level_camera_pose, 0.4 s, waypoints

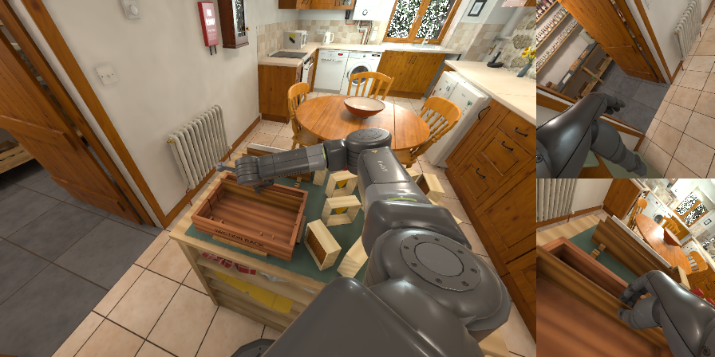R -32 519 519, 1 100 7, 31 -7 95, 2, tips 15 39 125, 24 56 126, 6 56 125, -10 40 59, -21 39 55. L -627 85 0, 1 100 0, 64 0 -77, 96, tips 15 12 123, 21 -106 124, 4 -106 125, -13 -107 122, -28 -104 102. Base. Head -40 41. Camera 615, 0 66 75, 100 0 0
R492630380501600507531493595002t500500500i500500500m500500500r500500500l500500500 L343521250501600500564500423096t500500500i500500500m500500500r500500500l500500500 B500500500 E500500

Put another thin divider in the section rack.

R493615382501600507531493595018t500491500i500508500m500508500r500500502l500500501
